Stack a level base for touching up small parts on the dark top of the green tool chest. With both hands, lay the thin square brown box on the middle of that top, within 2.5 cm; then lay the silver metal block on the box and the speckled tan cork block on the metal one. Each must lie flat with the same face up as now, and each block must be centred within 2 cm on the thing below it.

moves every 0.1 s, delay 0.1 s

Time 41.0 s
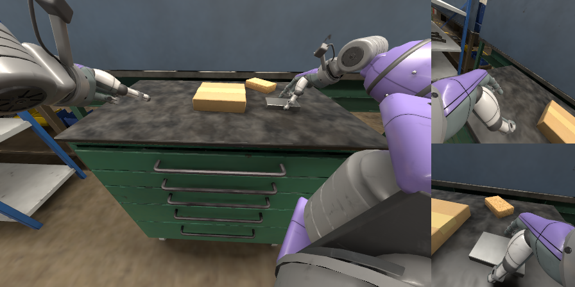C540 R565554380454588507516500599061t515495624i515599626m506544574r490540566e612531285 L452531337548557567582498443044t515494624i515413625m506456574r490460566e412513226

R500506500
R500506500500501500500
R500504500
R500500500500500500500
Rt499501500
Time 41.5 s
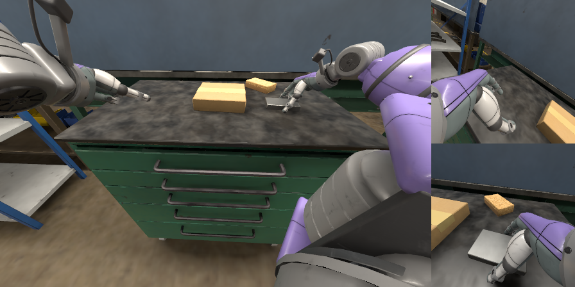C540 R565556380453588508517500599062t516494624i515599626m506544574r490540566e612531285 L452531337548557567582498443044t515494624i515413625m506456574r490460566e412513226

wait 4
Rt499503500i500498500
Rt499505500i500496500
Rt500505500i500496500
Rt500506500i500496500
Rt500506500i500496500
Rt499506500i500496500
Rt499506500i500496500
Rt499506500i500496500
Rt499506500i500496500
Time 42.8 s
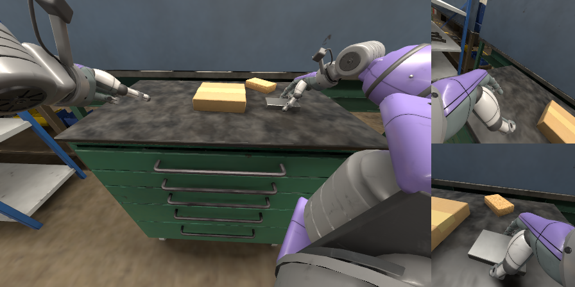C540 R565556380453588508516500599046t516506624i515589626m506544574r490540566e612531285 L452531337548557567582498443044t515494624i515413625m506456574r490460566e412513226

Rt499506500i500496500
Rt499501500i500495500
hold
Rt500512500i500489500m500500499r500500499
Rt500525498i501478499m500500497r500500497
R500499500t501535494i502468495
R500489500m500500497r500500497
R498475501t502534494i503468495m500500497r500500497
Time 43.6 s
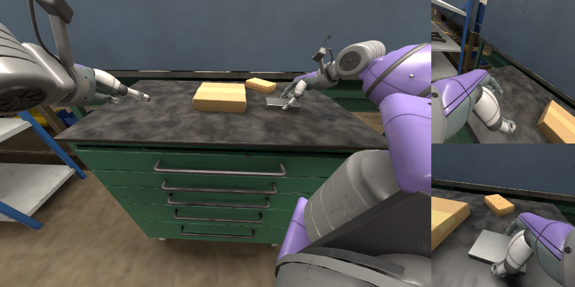C540 R565555380454588507516500599041t515509624i515586626m506544572r490540564e612531285 L452531337548557567582498443044t515494624i515413625m506456574r490460566e412513226

R492459502501500500500m500500497
R483452502t505533494i503467494m500500497r500500497e494487518
R468461505e490490527
R455475509t506533494m500500497r500501497
R448489511
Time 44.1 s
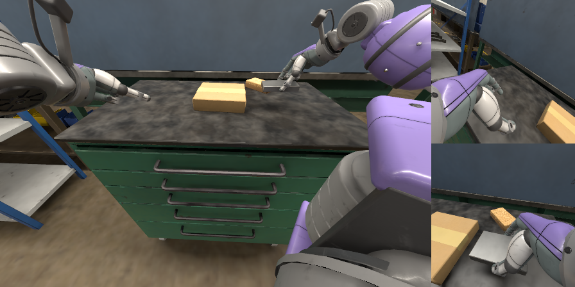C540 R556538382454588508516500599041t514509624i514586625m506544568r490541560e610525292 L452531337548557567582498443044t515494624i515413625m506456574r490460566e412513226

R445494510m500500497r500501497
R446497510e479497535
R444498510t503533494m500501498r500501498e475501538
R444499511e470503540
R448499510e469507537
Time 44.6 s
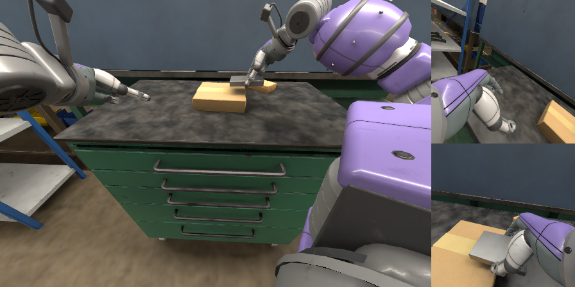C540 R527537388454589507516500599041t515509625i513586625m506544564r490542556e599522310 L452530337548557567582498443044t515494624i515413625m506456574r490460566e412513226

R455500508e471508531
R465502506
R477506504500501500500
R489509502
R497506500
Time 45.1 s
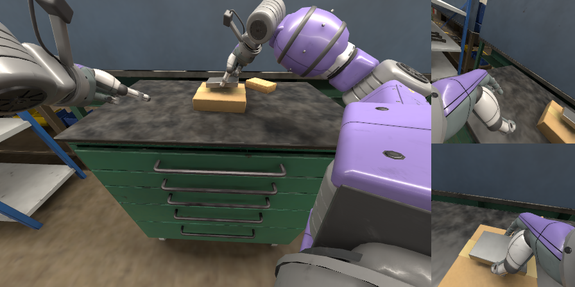C540 R508539391454589508517500599042t515509625i513586625m506545564r490542556e586525325 L452531337548557567582498443044t515494624i515413625m506456574r490460566e412513226

hold
hold
hold
hold
hold
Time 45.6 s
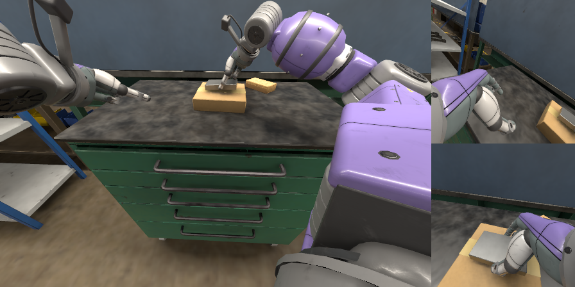C540 R508541391454589508517500598042t515509625i513586625m506545564r490542556e586525325 L452531337548557567582498443044t515494624i515413625m506456574r490460566e412513226

R501497499
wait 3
R501499499
R501501499t502533494m500500499r500501500
R500502499
R500503500
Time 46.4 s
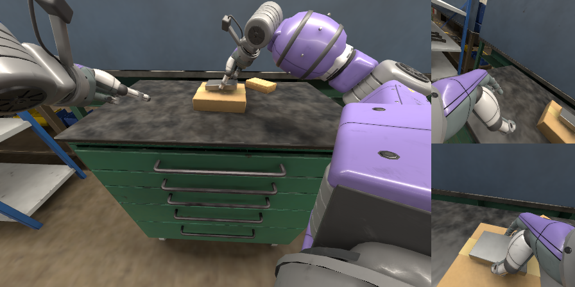C540 R508541391454589508517500598042t514509625i513586625m506545563r490543556e586525324 L452531337548557567582498443044t515494624i515413625m506456574r490460566e412513226

R500504500
R501504499
R500503499
R500503499
R500505499
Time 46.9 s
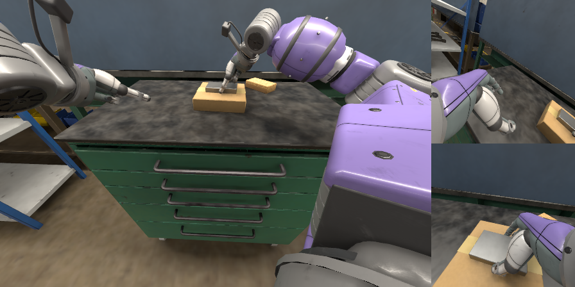C540 R508544391454588508517500598042t514509624i514586625m506545563r490543556e587525324 L452531337548557567582498443044t515494624i515413625m506456574r490460566e412513226

R500498500500500500500
R500497500
hold
hold
hold
